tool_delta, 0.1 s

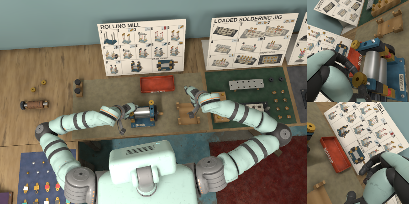R 169 1153 409, 0 100 -1, -43 1 90, 23, tips 13 15 90, 13 64 92, 5 37 62. L -97 1213 356, 0 100 0, -69 0 -72, 10, tips 14 -23 91, 15 -54 92, 5 -37 53. Base. Camera 1364, 0 95 32, 100 -1 0

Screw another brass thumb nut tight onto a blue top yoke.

R500500500500500500499i500500501m500500499 L500500505500500501490t501487494i503515492m500500500
